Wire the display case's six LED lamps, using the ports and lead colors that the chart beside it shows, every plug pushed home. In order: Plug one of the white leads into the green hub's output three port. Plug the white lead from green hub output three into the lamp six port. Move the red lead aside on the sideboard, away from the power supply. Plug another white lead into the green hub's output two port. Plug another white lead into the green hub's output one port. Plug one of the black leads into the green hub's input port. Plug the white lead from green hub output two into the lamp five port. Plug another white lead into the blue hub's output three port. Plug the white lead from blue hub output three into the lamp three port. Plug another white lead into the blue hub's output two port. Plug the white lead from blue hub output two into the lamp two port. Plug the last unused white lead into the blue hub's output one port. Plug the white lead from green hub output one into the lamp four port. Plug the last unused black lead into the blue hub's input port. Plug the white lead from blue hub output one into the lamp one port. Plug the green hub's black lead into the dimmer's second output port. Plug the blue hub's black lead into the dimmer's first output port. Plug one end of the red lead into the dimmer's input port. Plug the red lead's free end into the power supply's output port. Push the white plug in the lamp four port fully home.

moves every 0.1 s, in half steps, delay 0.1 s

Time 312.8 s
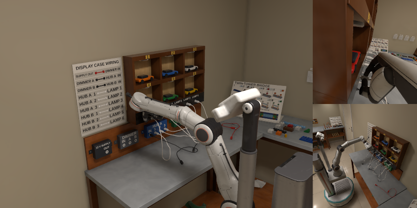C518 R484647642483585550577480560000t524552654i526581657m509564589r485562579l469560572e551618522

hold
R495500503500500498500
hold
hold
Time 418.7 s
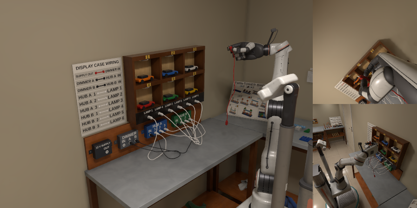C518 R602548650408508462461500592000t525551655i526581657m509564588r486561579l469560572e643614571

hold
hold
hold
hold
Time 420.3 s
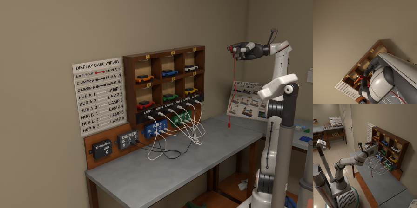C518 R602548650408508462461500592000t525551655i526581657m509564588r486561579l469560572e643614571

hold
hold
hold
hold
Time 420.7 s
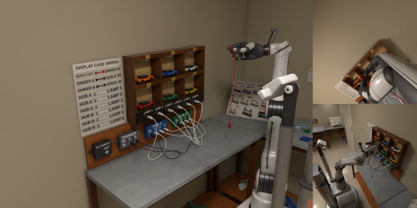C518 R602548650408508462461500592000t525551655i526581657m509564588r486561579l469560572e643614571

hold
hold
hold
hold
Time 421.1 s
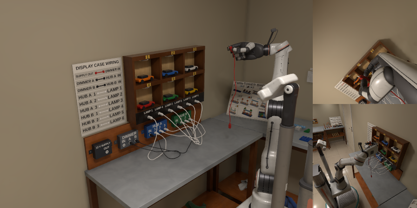C518 R602548650408508462461500592000t525551655i526581657m509564588r486561579l469560572e643614571

hold
hold
hold
hold
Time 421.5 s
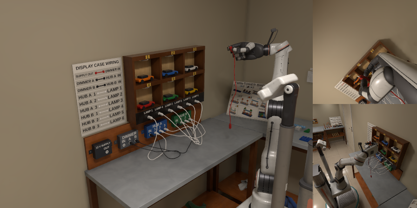C518 R602548650408508462461500592000t525551655i526581657m509564588r486561579l469560572e643614571

hold
hold
hold
hold
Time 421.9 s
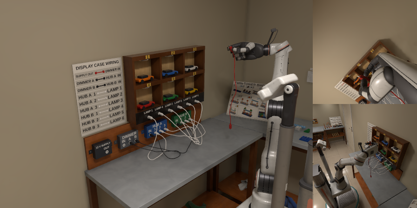C518 R602548650408508462461500592000t525551655i526581657m509564588r486561579l469560572e643614571

hold
hold
hold
hold
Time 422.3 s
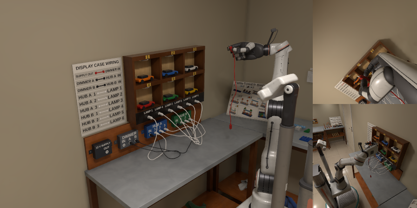C518 R602548650408508462461500592000t525551655i526581657m509564588r486561579l469560572e643614571

hold
hold
hold
hold
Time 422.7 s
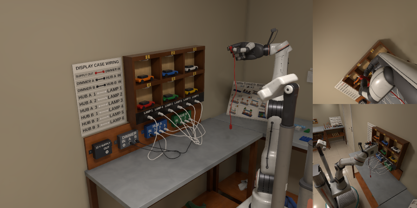C518 R602548650408508462461500592000t525551655i526581657m509564588r486561579l469560572e643614571

hold
hold
hold
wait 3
B500504500
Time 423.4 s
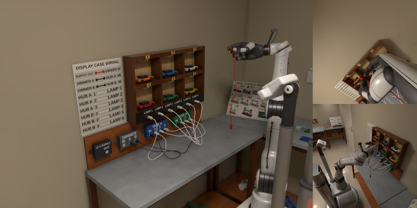C518 R602548650408508462461500592000t525551655i526581657m509564588r486561579l469560572e643614571

B500512500
B500523500
B499533500
B499541499
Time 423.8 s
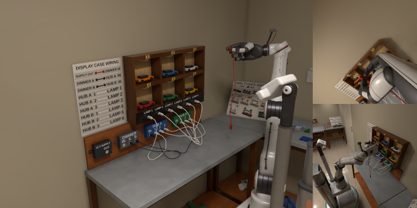C518 R597548646408508461461500592000t525551655i526581657m509564588r486561579l469560572e636614565

B499549499
B499556500
R497498497 B499561500
B499565499
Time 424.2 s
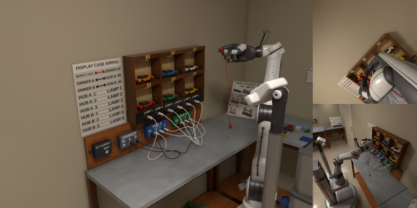C518 R581548630408508462461500592000t525551655i526581657m509564588r486561579l469560572e619614549

B499568499
B498568500
B498566500
B499564499
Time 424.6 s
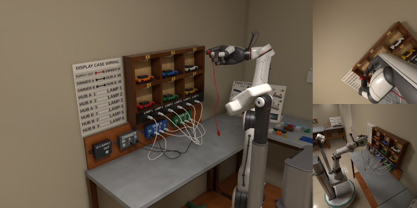C518 R559548610408508462462500592000t525551655i526581657m509564588r486561579l469560572e597614529

B499560499
B499554500
B499547500
B499540500
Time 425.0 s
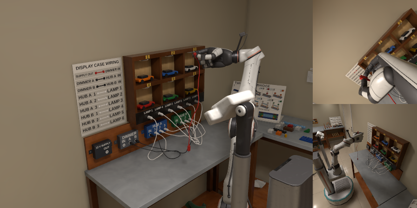C518 R540548593408508462462500592000t525551655i526581657m509564588r486561579l469560572e579614512

B499530500
B500520500
B500511499
hold
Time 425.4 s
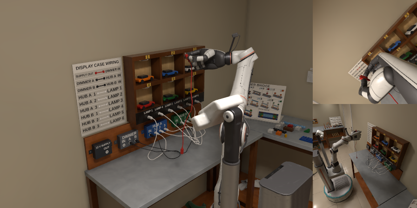C518 R532548585408508462462500592000t525551655i526581657m509564588r486561579l469560572e572614506

hold
hold
hold
hold
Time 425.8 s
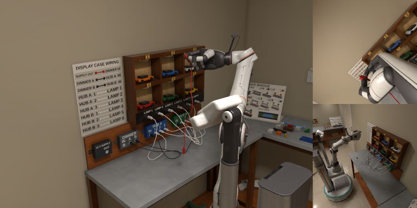C518 R532548586408508462462500593000t525551655i526581657m509564588r486561579l469560572e572614506

hold
hold
hold
hold
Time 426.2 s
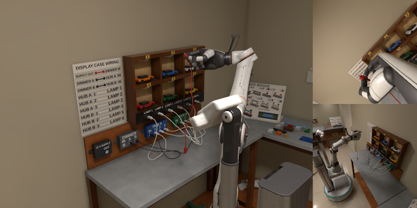C518 R532548585408508462462500592000t525551655i526581657m509564588r486561579l469560572e572614506

hold
R480494486500494502500
R456490474499490502500
R435488461499486502500t501505497
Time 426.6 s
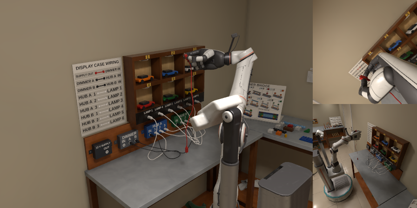C518 R529548584409507459459500591000t525551655i526581657m509564588r486561579l469560572e571613505

R420488452499482502500
R409494450500482500500t502506497i501494498m500500501
R402500452500484498500t502507497i501493497
R401512459501490496500t501508497
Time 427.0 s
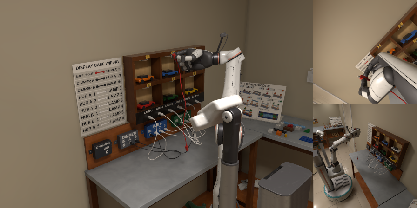C518 R511546573415505448448500585000t526551654i526581657m509564589r486561579l469560572e565611498

R403526464504496493500t501509496i501492496
R404540468507500488500t501510496i501491496
R411550475510504483500
R425566479514506480500t502511496
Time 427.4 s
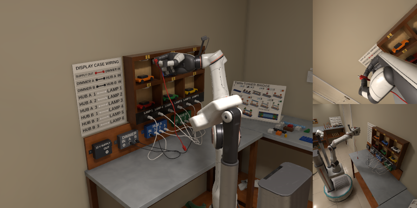C518 R490553565418512444444500583000t525551654i526580657m509564589r486561579l469560572e561610488

R443580487517506477500i502490495
R468592498518506473500
R492598508519506470500
R513600517519504470500
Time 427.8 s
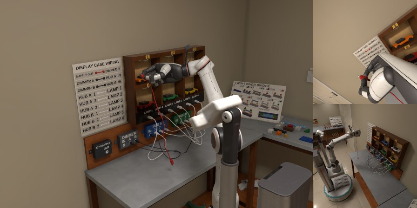C518 R480572564420532450447499585000t526552654i526580657m509564589r486561579l469560572e561609480

R521598519518500471500
R526598522515498469500
R524598521515496469500
R519596520516496471500
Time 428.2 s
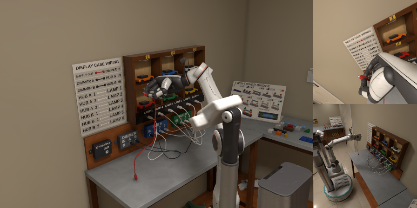C518 R484595568428553455447500585000t526552654i526580657m509564589r486561579l469560572e561609478

R513600519516494471500
R509600520516494471500
R508600523516494471500
R508596525514496474500
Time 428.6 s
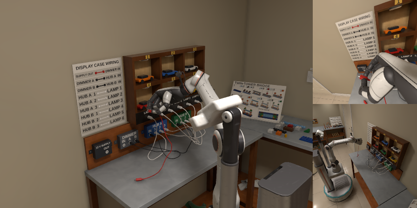C518 R488622574445573460443501582000t526552655i526580657m509564589r486561579l469560572e561609478

R505590528515498476500
R501574529514502480500
R498558527513504485500
R498538523512506489500
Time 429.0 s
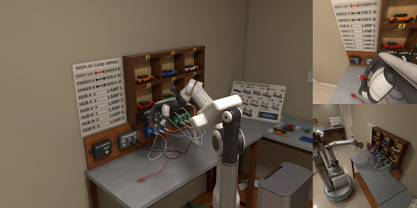C518 R489638580456583467443502582000t526552655i526580657m509564589r486561579l469560572e561609479

R496524517511508493500
R496510509
R499502502
Rt501508496i502491496
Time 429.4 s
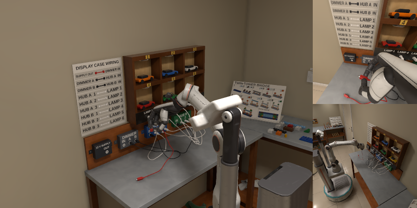C518 R488643584458587473446500584000t526552655i526580657m509564589r486561579l469560572e561609478

Rt501505497i501494497m500500499
Rt500504498i500495498
hold
R502498500
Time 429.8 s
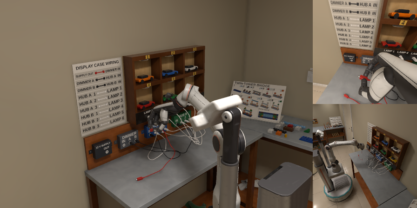C518 R488643584458587473446500584000t525551654i526580657m509564588r486561579l469560572e562609477

hold
hold
R500498500
hold
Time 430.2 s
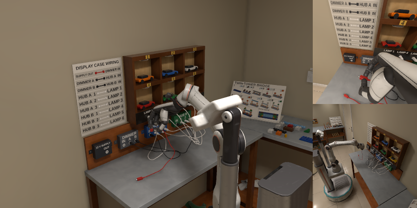C518 R488643584458587473446500584000t525551654i526581657m509564588r486561579l469560572e561609477

hold
R497506503497508495500t501507497i501493496m500500501
R491514504493516487500t501508497
R483520506492524483500t501509496i501492495
